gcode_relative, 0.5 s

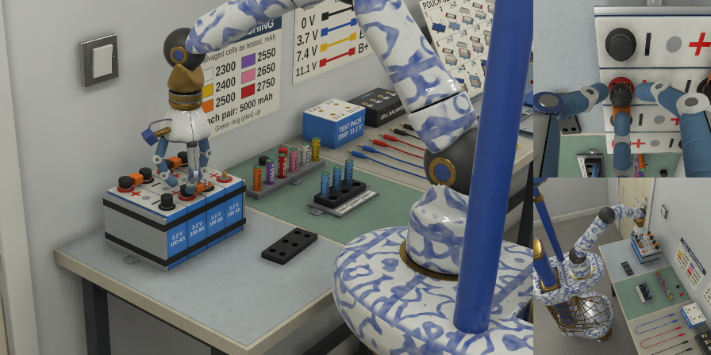R 539 121 149, 1 0 -100, 87 -50 1, 31, tips 0 -24 146, 21 12 147, -20 11 146. Base. Camera -502 1179 853, 57 -70 -43, -77 -63 2

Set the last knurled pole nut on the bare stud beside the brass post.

G91 G1 X0.8 Y0.4 Z27.5 A4.2 B-18.2 C0.3 S33.0
M100 (middle) 3.8 -1.7 -2.3
